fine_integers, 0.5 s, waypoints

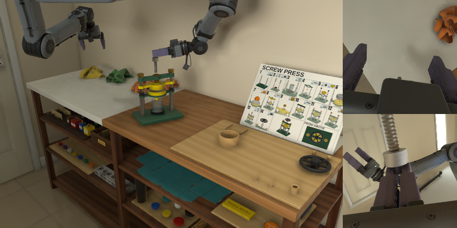R 484 -50 323, -26 95 -16, -97 -26 1, 9. L 607 324 320, 54 16 -83, 31 -95 2, 94. Base. Camera -896 -480 648, 89 23 -40, 24 -97 -2
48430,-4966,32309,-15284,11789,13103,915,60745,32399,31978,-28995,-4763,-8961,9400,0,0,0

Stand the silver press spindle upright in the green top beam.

48609,-5136,30703,-15306,11822,13050,0,60778,32391,31990,-29054,-4894,-8863,9400,13,33,0
